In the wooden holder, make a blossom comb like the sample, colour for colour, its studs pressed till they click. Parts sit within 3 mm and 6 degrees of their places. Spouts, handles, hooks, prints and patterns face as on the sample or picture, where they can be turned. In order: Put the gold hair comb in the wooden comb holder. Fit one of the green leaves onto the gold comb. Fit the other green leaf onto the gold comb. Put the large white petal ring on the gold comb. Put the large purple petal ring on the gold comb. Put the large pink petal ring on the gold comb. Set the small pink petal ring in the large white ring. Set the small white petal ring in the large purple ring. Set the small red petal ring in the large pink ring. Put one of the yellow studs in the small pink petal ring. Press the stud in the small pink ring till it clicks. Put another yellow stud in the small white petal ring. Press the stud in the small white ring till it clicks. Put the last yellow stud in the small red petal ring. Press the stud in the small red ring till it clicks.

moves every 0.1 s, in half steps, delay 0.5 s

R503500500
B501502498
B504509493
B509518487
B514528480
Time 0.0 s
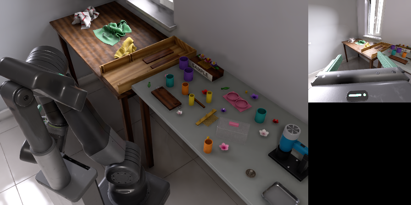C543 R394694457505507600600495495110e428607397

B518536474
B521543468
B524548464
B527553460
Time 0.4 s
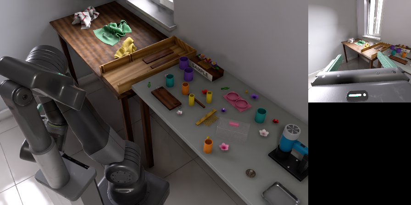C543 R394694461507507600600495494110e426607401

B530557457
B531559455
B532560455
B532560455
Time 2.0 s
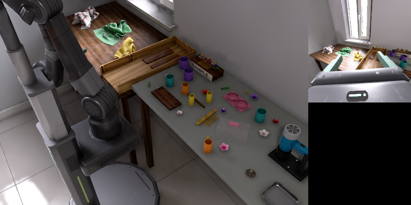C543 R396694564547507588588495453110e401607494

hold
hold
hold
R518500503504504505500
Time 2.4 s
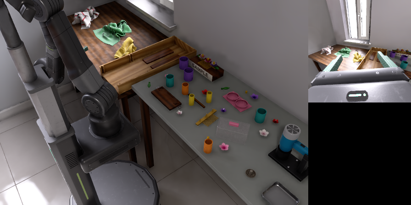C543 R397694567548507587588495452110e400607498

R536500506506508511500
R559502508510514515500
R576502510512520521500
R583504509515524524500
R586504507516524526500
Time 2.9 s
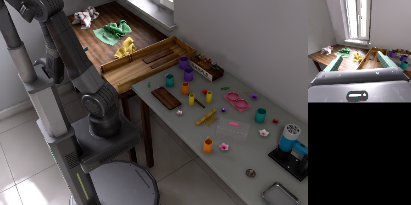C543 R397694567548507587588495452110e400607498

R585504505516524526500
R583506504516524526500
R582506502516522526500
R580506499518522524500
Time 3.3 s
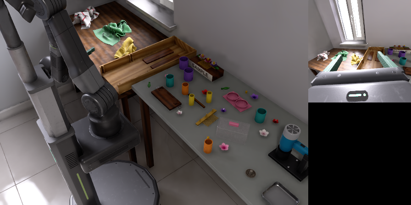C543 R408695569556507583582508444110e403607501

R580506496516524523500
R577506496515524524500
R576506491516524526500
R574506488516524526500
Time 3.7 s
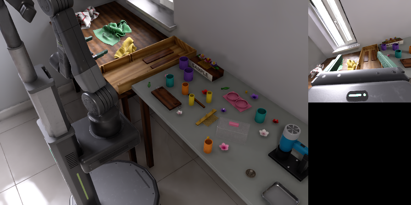C543 R426696570568510572567530432110e409606505

R571506488516522526500
R571506488516522526500
R570508484515524524500
R567508484515524524500
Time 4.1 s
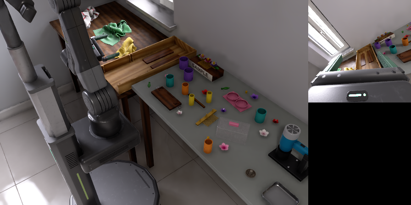C543 R443697570578515561548549427110e417605506

R566508482516524526500
R566506479516522526500
R563508476516522526500
R559508474516524526500
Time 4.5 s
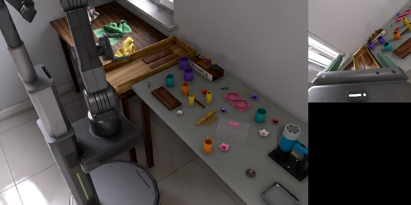C543 R458699568584524549524565428110e425603503

R558508473515524524500
R558508473515524524500
R557508471518522524500
R554508468518522524500
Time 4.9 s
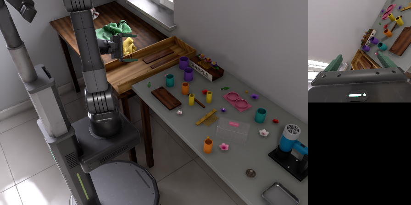C543 R473700564586535538498576435110e431602498

R554506465516524526500
R552508465516524526500
R550508464515524524500
R549508462515524524500
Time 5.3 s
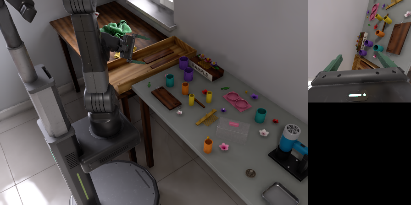C543 R486702558584547527473580447110e434601491

R548508460516522526500
R545506457516522526460
R544506456515524524460
R544508456515524524460
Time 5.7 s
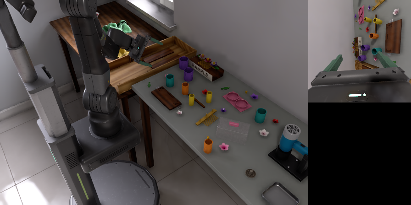C543 R497704551578560520449578464110e435601484

R541508453515524524500
R542506450515524524463
R540506448515524524500
R539506447515524524500
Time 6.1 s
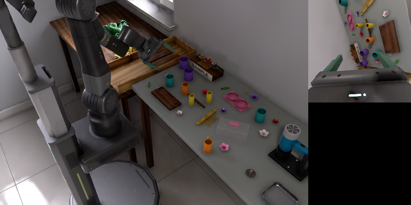C543 R508706543568572515430570483110e433601480

R538506445515524524500
R535508445513524525500
R532508442515524527500
R531506440516524526500
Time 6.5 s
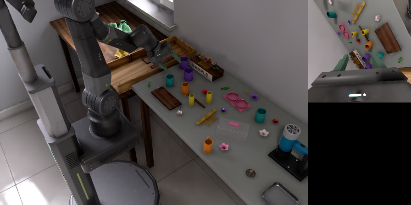C543 R517708533556582514417556504070e432601479

R531506440516524526500
R530506439515522524500
R529504437513522525500
R527504439514522523500
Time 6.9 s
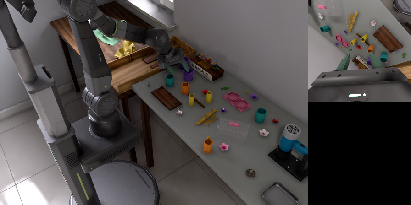C543 R526709521543589515411539525060e435601482

R520504452510518518500
R512502467506512513500
R506500485
R502500496501502502500
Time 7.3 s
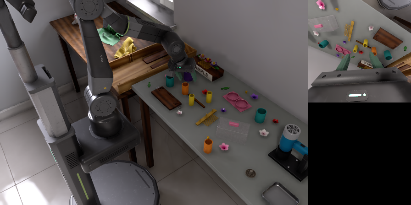C543 R532710508528594521412517544060e442601484

hold
hold
hold
hold
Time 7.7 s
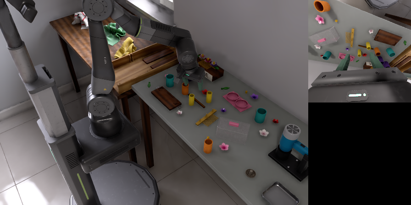C543 R537711497517595525417500556060e451602484

R497498500
hold
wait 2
R498504501
R498514501e500516500
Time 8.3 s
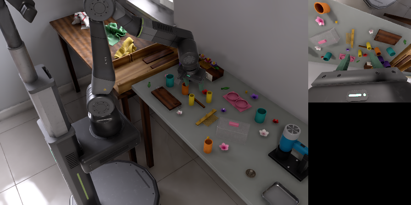C543 R538711497517595526418500557060e451602484

R498530501e497532500
R499542498e500542500
R499552498e507542502
R498548501e506542501
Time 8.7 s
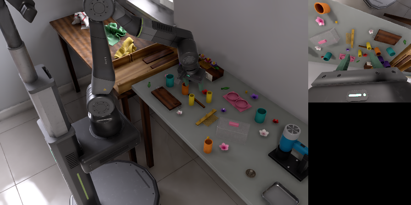C543 R537711497517595526418500557060e451602484

R498542501e501542502
R498540501e500542500
R500540500e500542500
R500538500e497542500
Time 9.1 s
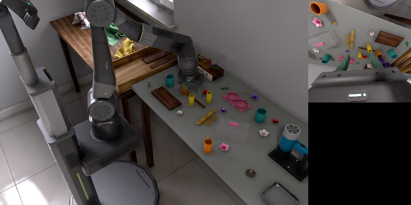C543 R537720497517595526418500557060e452610484

R499536498e497542500
R497530500e492540499
R498516501e493526498
hold
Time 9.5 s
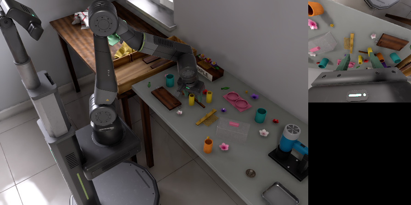C543 R537730497517595526418500557060e452619484

hold
hold
hold
R504508499500502500469
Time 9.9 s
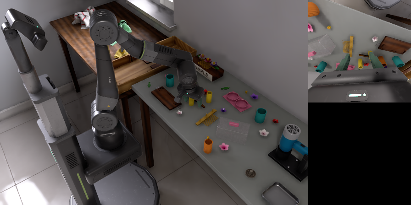C543 R537736497517595526418500557060e451627484

R512520495500508500500
R523540494500516500500
R529556491500520500500
R534562490499522498500
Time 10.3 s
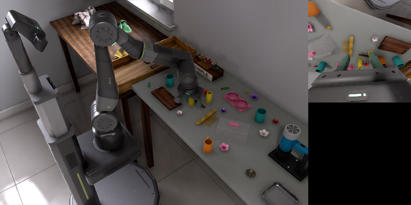C543 R537736497517595526418500557060e451627484

R531560490499522498500
R521546493499516498500
R512530495500510500500
R504512499
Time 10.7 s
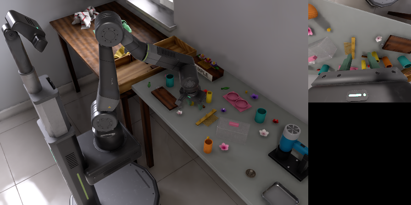C543 R542744495520595524424499565029e459628485

hold
hold
R497508500
R497520500
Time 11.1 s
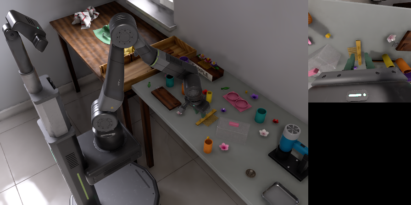C543 R547754494522595521432500573029e468631487

R497534500499502498500
R497540500
R497536500
R500524500
hold
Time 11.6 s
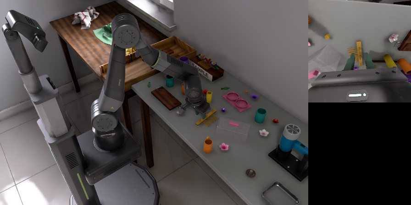C543 R547755494523595521433500574029e470632487

R498502501
hold
R497500500500500500481
hold
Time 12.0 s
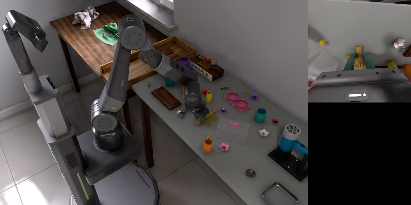C543 R547764494523595520433501574029e477635488

hold
hold
hold
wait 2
R500498500500500500494
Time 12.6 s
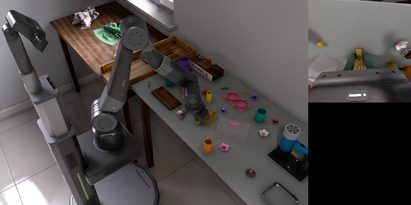C543 R547765494523595520433501574029e477635488

hold
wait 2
R498488501500502500500
R497476503500508500500
R494468505500518497500
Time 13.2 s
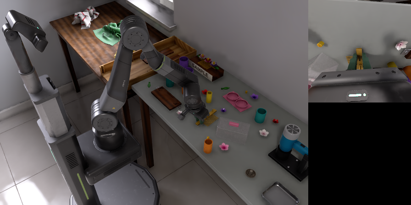C543 R547765494523595520433500574016e477635488

R491468510500528497500
R486472517497534497500
R481476524496536498500
R477480529499538498500
R477484529499538498500
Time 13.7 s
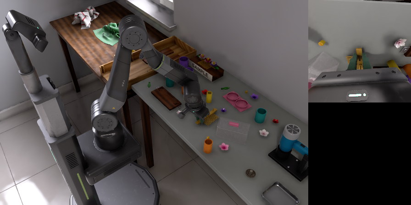C543 R547762494524595519437500577016e473633488

R476490528499538498500
R476492530499538498500
R474494532499538498500
R473496530499538498500
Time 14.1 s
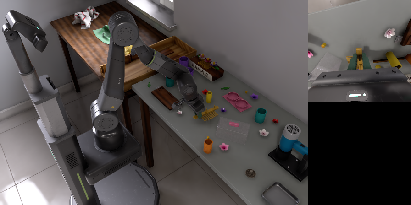C543 R544756498529595510458503591016e465630491

R475496529499540498500
R475498529497540500500
R473500530497538500500
R473500530497538500500
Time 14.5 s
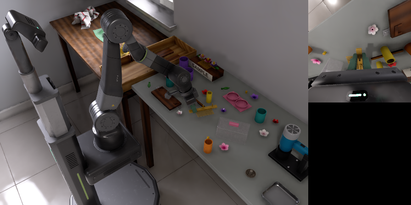C543 R540754504532595502482505598016e461629493

R473498530498538501500
R473500530498538501500
R472500531498538501500
R472500531498538501500
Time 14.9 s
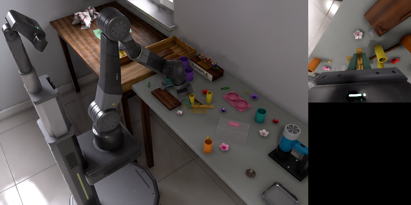C543 R533753511531594489514507599016e458629498

R473500530498538501500
R473500530498538501500
R470498530498538501500
R470498533498538501500
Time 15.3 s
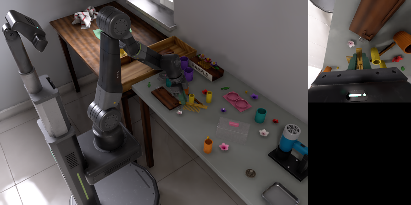C543 R528753517527594480538509592016e458630501

R468500537497534503500
R465500542497530503500
R455502558498518501500
R443506573
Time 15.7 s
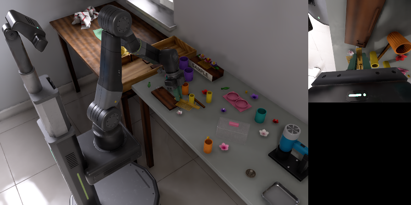C543 R523754524519594472563510577016e458631507

R445510572
R456514560503500500500
R473518536
R486518517
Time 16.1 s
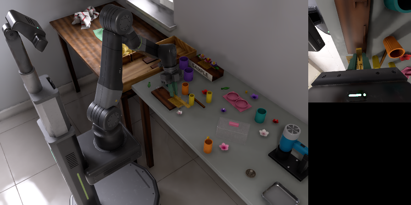C543 R516753532510593466580513558016e459633513

R494512505
R498504501
R499498498500500500500
hold
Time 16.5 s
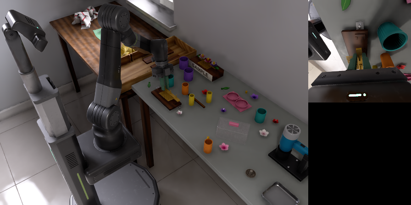C543 R504756548509593466582512556016e455635521

R500500500
R501504502500502500500
R503508503
R501510502
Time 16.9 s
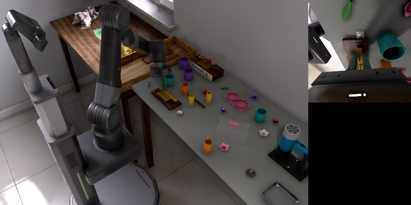C543 R503758549509594466582513556016e456636523

R500510500
R500504503
R501500504502500499500
R500502503506500495500
R500504500509500490500
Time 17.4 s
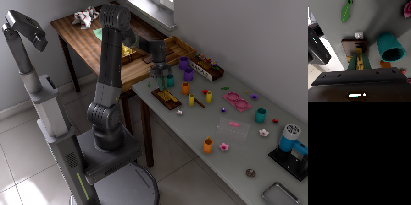C543 R503760550509594466582513555016e456637524

R499504498511500488500
R499502498511500491500
R497500497509500495500
hold
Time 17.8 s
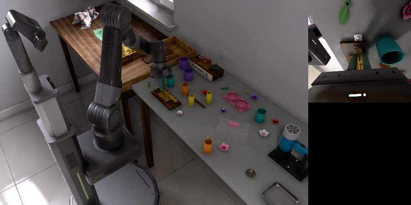C543 R503761551509594466582512555016e457637525

hold
hold
hold
hold
